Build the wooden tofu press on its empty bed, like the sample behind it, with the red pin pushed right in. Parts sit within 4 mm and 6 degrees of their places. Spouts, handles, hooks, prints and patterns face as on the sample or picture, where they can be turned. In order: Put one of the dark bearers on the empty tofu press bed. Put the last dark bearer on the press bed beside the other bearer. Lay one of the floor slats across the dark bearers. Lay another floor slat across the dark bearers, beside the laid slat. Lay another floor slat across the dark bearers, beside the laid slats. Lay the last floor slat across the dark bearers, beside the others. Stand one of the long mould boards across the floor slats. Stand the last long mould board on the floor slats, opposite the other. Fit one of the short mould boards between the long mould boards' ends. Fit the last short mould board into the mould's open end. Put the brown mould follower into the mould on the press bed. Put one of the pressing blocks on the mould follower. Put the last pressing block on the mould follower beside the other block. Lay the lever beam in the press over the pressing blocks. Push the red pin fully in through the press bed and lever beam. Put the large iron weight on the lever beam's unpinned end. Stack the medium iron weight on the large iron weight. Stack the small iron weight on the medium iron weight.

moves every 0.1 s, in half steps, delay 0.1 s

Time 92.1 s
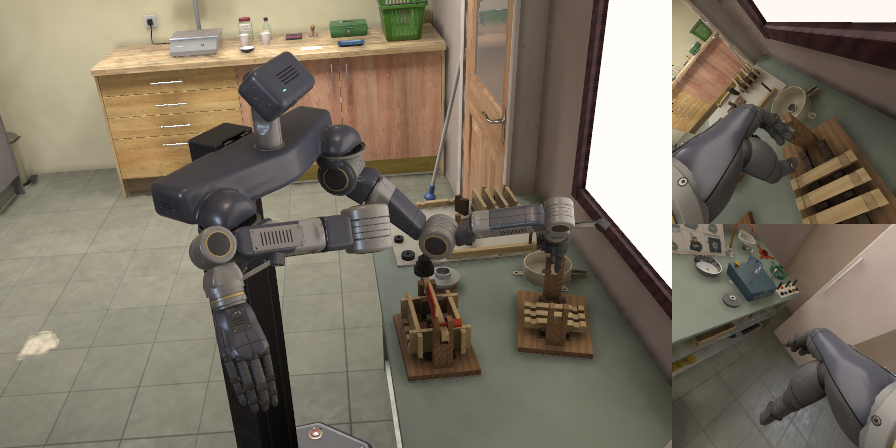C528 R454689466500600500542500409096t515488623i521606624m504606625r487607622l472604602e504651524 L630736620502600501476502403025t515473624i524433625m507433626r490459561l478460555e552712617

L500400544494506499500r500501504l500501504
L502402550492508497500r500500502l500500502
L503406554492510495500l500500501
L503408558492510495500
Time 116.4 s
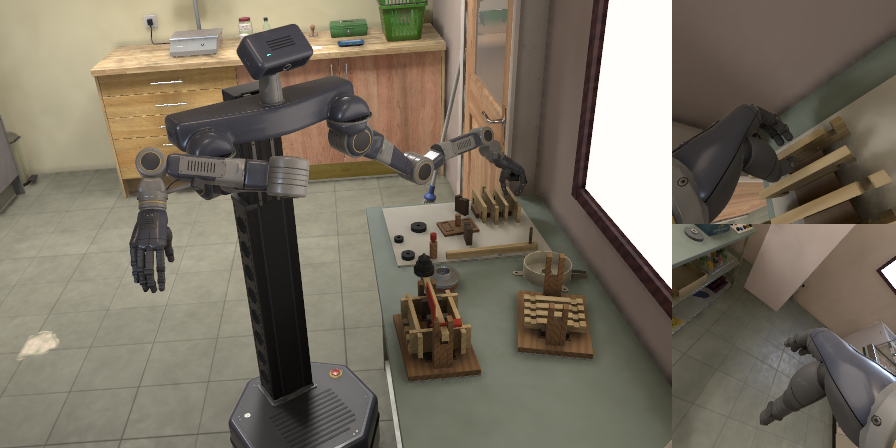C528 R393689557500600500500500400096t515488623i521606624m504606625r487607622l472604602e463651589 L638761772500600500400500494024t515472624i524434626m506433625r490460566l478461560e549713730

L498508500
hold
hold
hold
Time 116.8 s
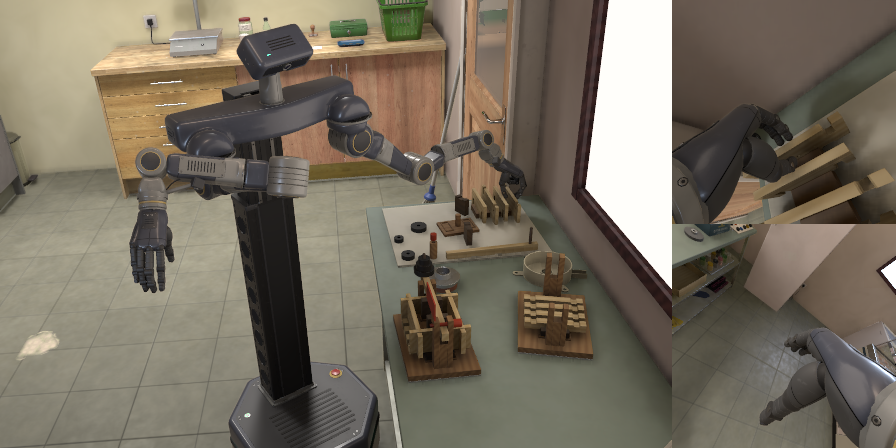C528 R393689557500600500500500400096t515488623i521606624m504606625r487607622l472604602e462651588 L638764772500600500400500494024t515472624i524434626m506433625r490460566l478461560e549714730

Lt500496500i500505500m500504500
Lt500495500i500506500m500505500
Lt500495500i500506500
Lt500495500i499507500m500505500
Lt499495500i499506500m500505500
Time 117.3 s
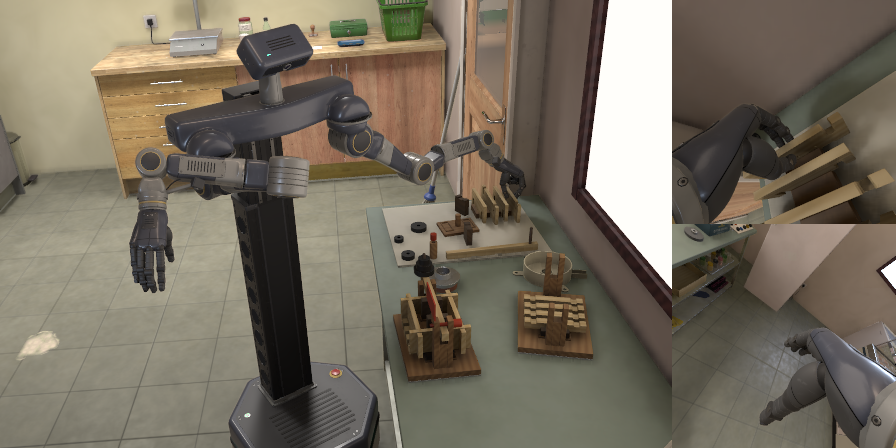C528 R393689557500600500500500400096t515488623i521606624m504606625r487607622l472604602e463651589 L638764772500600500400500494014t516468625i524440626m506438625r490460566l478461560e549714730

Lt499495500i500507499m500505500
Lt500500499i500501499m500505500
Lt500495498i499505498m500502499
Lt501485495i498508497m500504497r500500498l501499498
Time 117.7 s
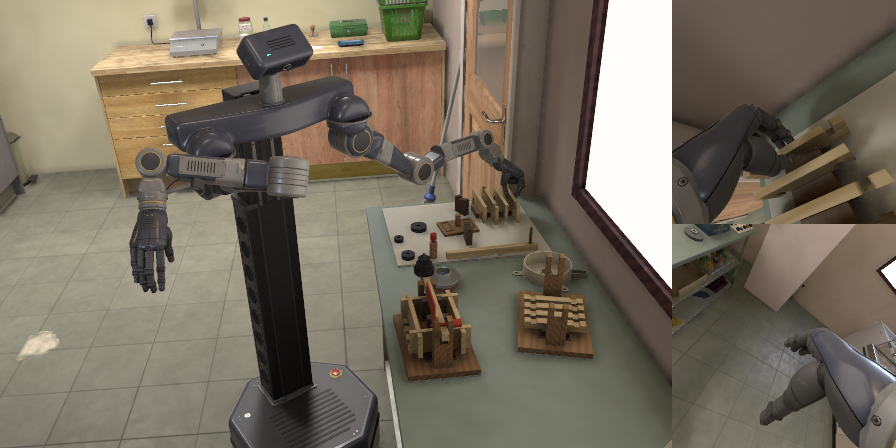C528 R393689557500600500500500400096t515488623i521606624m504606625r487607622l472604602e463651589 L638763772500600500400500494009t515467625i524443626m506443626r490460566l478461560e549714730

Lt502476492i498512496m499507496r500500497
L496496500t503474490i497513495m499509495l501500497
L496488500t503476491r500500497l501500497
L498476502i496514495m500510495r500500497
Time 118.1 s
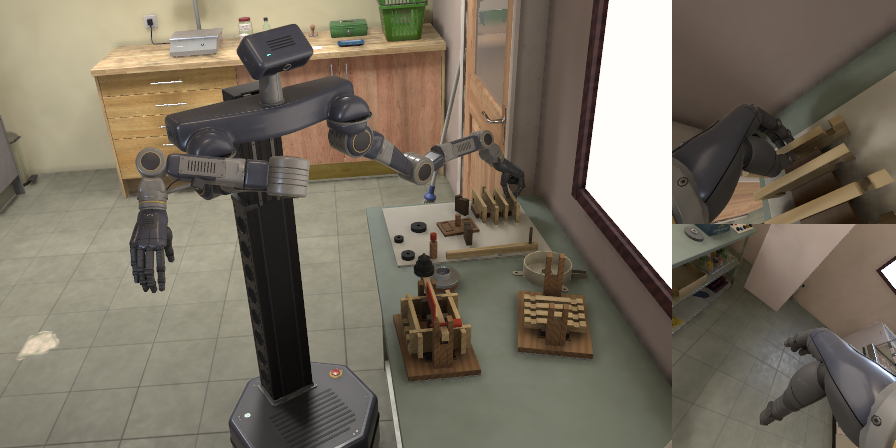C528 R393689557500600500500500400096t515488623i521606624m504606625r487607622l472604602e463651588 L638763772500600500400500494006t515464624i525444626m506443625r490460564l479461558e548714730

L498460502t503477491r500500497l500500498
L498444502r500500497l500500498
L496426500
L496418500r500499497l500499498
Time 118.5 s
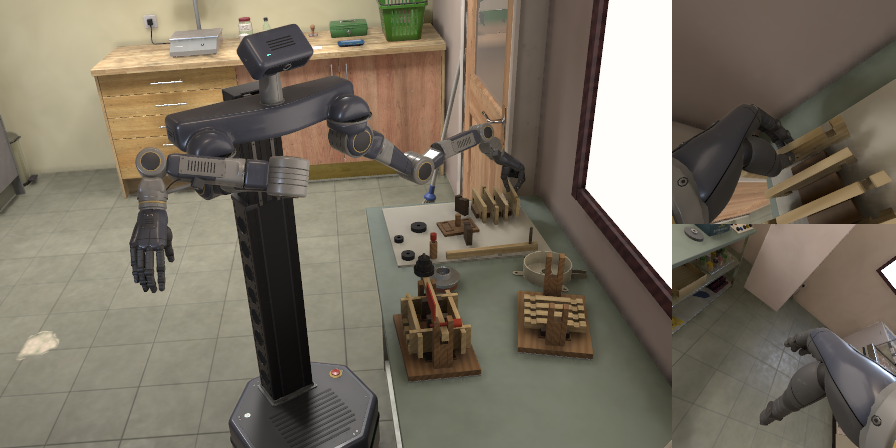C528 R393689557500600500500500400096t515488623i521606624m504606625r487607622l472604602e462651588 L638756773500600500400500494006t515464624i523444626m507443625r490460560l479461555e549713730

L498446500
hold
Lr500499498l500499498
hold
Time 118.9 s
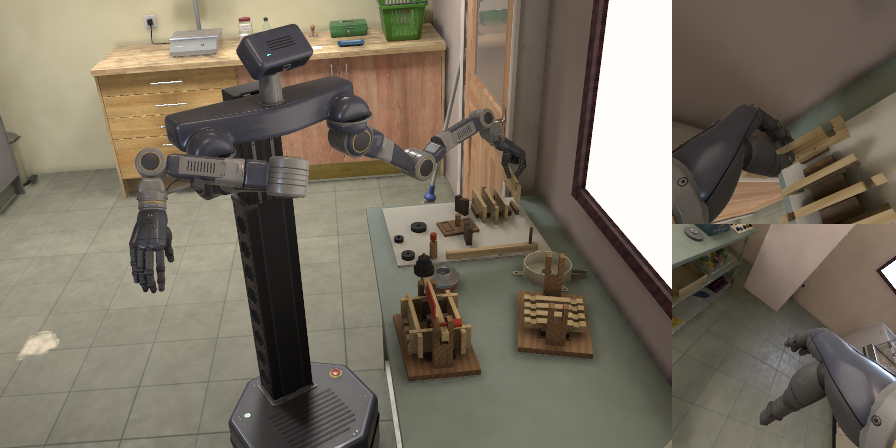C528 R393689557500600500500500400096t515488623i521606624m504606625r487607622l472604602e462651588 L638744772500600500400500494006t515464624i523444626m507443625r490459558l479460553e550711731

L496496496
L497484470500502500500r499499499l500499500
L500472438500504502500
L500466414500504504500e498524474
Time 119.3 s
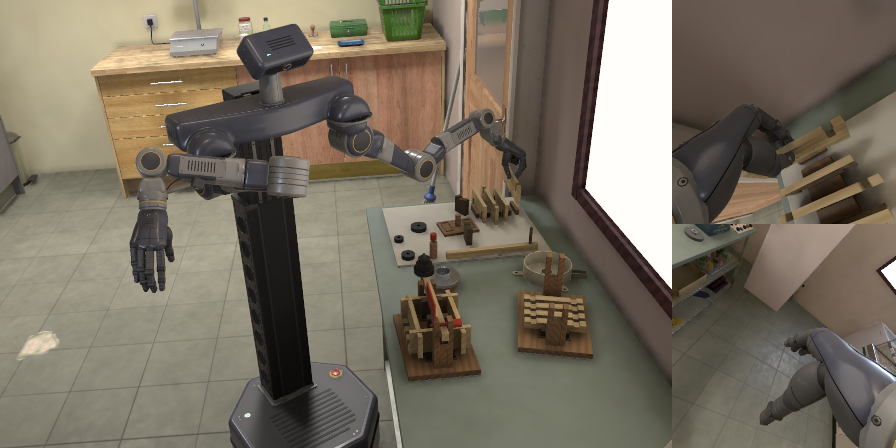C528 R393689557500600500500500400096t515488623i521606624m504606625r487607622l472604602e463651588 L638743770500600500400500495006t515464624i523444626m507443625r490458556l478459551e550712730

L499466401498504504500
L501470398496504504500
L503472396496504504500
L503472396497504506500
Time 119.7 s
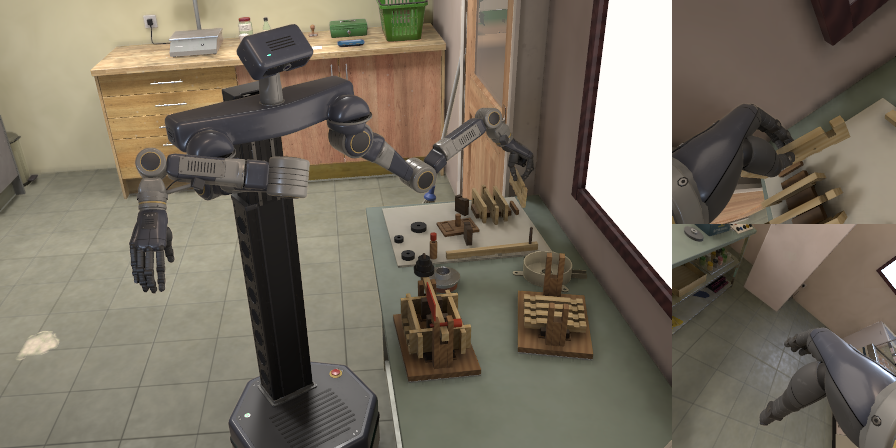C528 R393689557500600500500500400096t515488623i521606624m504606625r487607622l472604602e462651589 L638737749497600499400497498006t515464624i523444626m507443625r489458556l478458551e550717723

L505472398497504506500
L509474396498504504500
L511474397498506502500
L511474397496506502500
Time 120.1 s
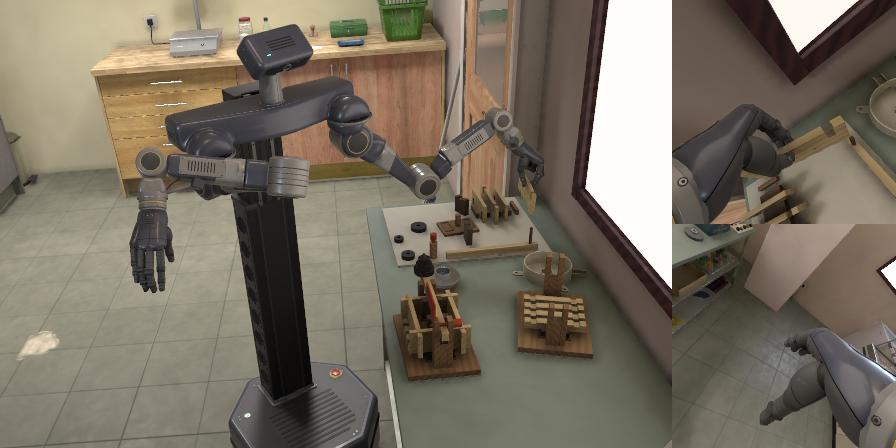C528 R393689557500600500500500400096t515488623i521606624m504606625r487607622l472604602e463651589 L639731725494600497400494501006t515464624i523444626m507443625r489458556l478458551e553718715

L511476397496504502500
L515478397498504502500
L515476397498504502500e521480466
L515476397498504500500e521478466
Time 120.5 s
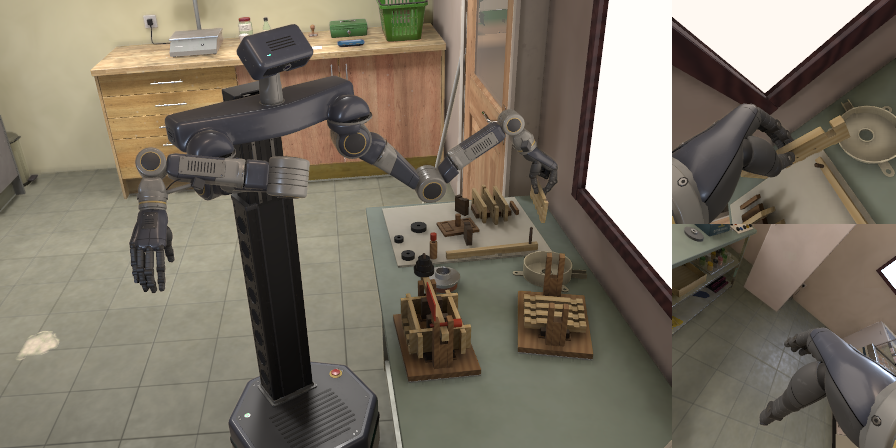C528 R393689557500600500500500400096t515488623i521606624m504606625r487607622l472604602e462651589 L642726702492600496400492505006t515464624i523444626m507443625r489458556l478458551e557716706

L515480397498506500500
L515480397
L513480395498504498500
L509484394498504498500
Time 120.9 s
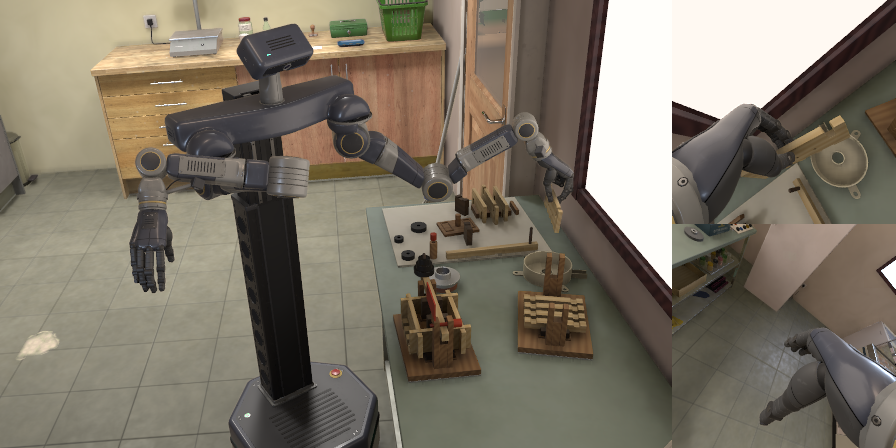C528 R393689557500600500500500400096t515488623i521606624m504606625r487607622l472604602e462651588 L646722678491599495401492508006t515464624i523444626m507443625r489458556l478458551e561711697

L505486394498504498500
L503488394498506498500
L499492394500506496500
L495494395500504496500
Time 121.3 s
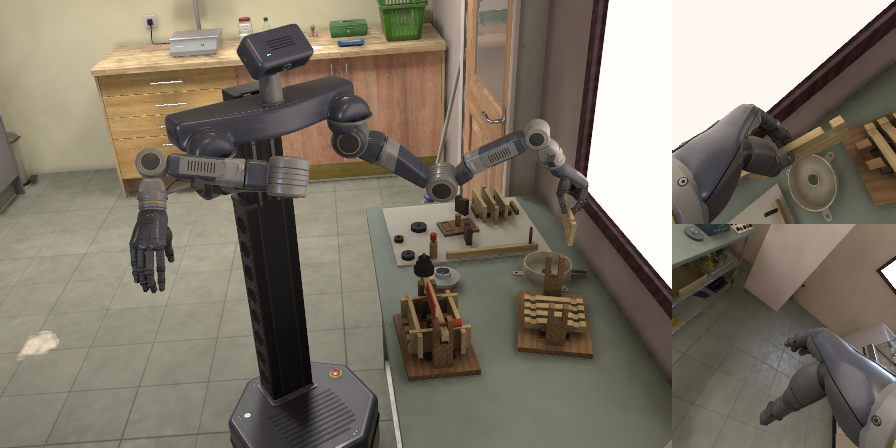C528 R393689557500600500500500400096t515488623i521606624m504606625r487607622l472604602e462651588 L648720654492600494401493512006t515464624i523444626m507443625r489458556l478458551e564706686

L489500395498504496500
L483504394498504496500
L479510396500504496500
L477516398501504494500
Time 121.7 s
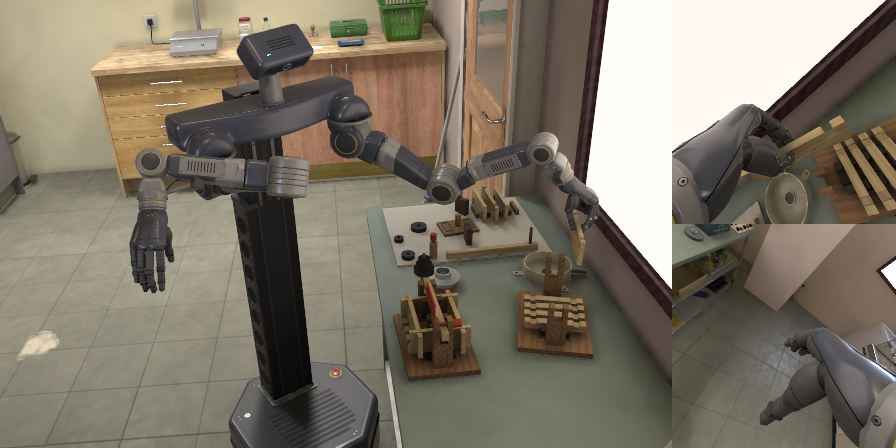C528 R393689557500600500500500400096t515488623i521606624m504606625r487607622l472604602e462651588 L646720630494600495401495515006t515464624i523444626m507443625r489458556l478458551e564703675

L476528404499504494500
L479550420498506496500
L485570442500506496500
L491586471
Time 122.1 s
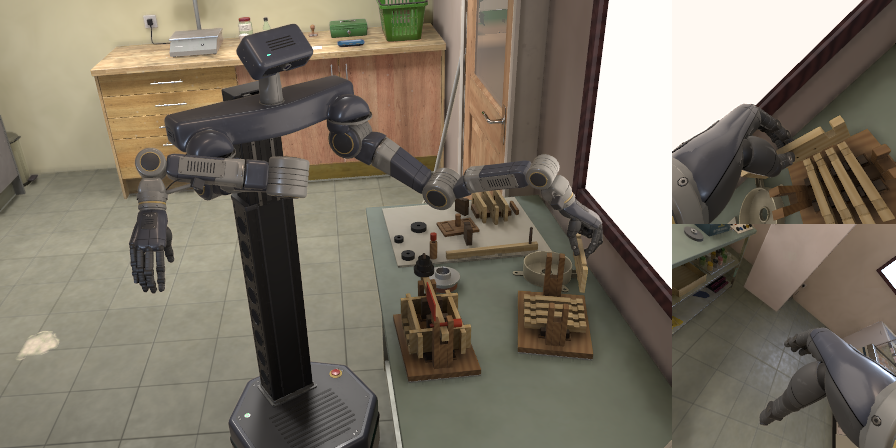C528 R393689557500600500500500400096t515488623i521606624m504606625r487607622l472604602e462651588 L642727609498600495402499519006t515464624i523444626m507443625r489458556l478458551e560702665

L497590494
L498576504498500498500e491524509
L498552502
L498526502
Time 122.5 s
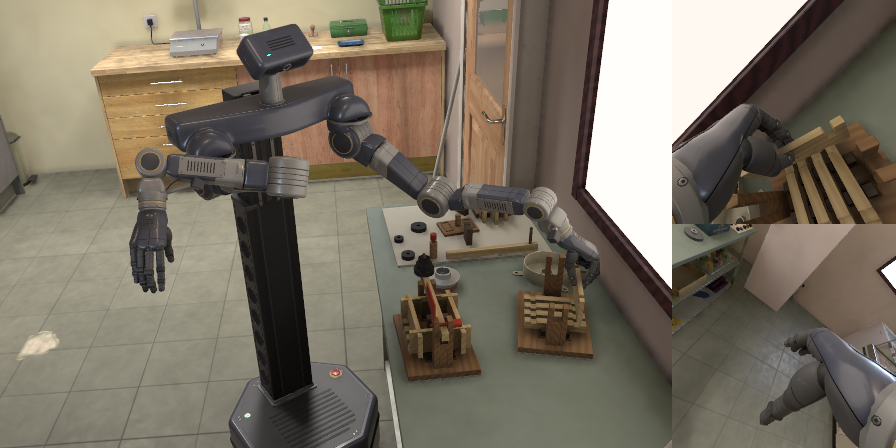C528 R393689557500600500500500400096t515488623i521606624m504606625r487607622l472604602e462651588 L641746605499600495402500520006t515464624i523444626m507443625r489458556l478458551e557708665

hold
hold
hold
hold
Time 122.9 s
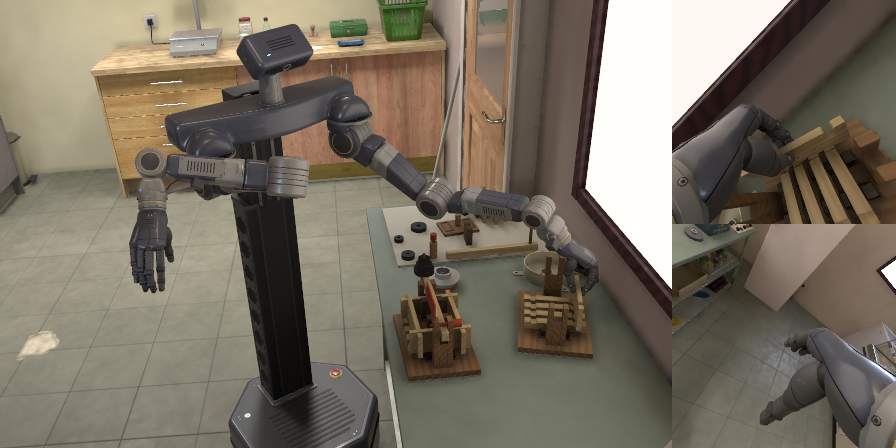C528 R393689557500600500500500400096t515488623i521606624m504606625r487607622l472604602e462651588 L641750605499600495402500520006t515464624i523444626m507443625r489458556l478458551e556709665

hold
L498496504t504477491i498514494m499509496r500499500
hold
L498496504
hold
Lt505477491i497512495
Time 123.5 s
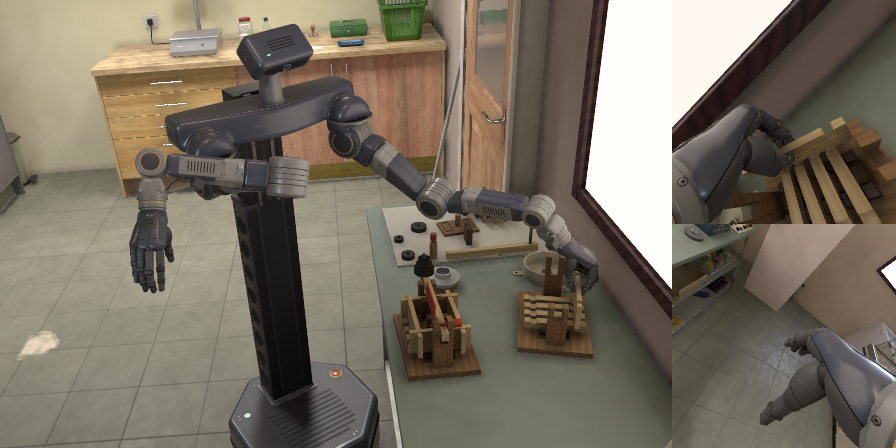C528 R393689557500600500500500400096t515488623i521606624m504606625r487607622l472604602e462651588 L641750605499600495402501520006t515464624i524444626m507443625r490457556l478458551e556709665

hold
Li497511496r500502501
hold
Lt504477491r500502501
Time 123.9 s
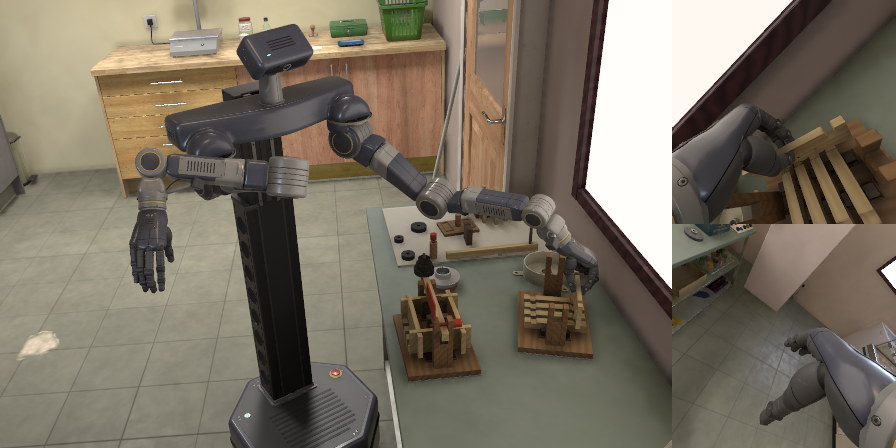C528 R393689557500600500500500400096t515488623i521606624m504606625r487607622l472604602e462651588 L641750605499600495402500520006t515464624i524444626m507443625r490457556l478458551e556709665

Lr500502501
Lr500502501
Lr500502501
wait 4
L496504500504502496500
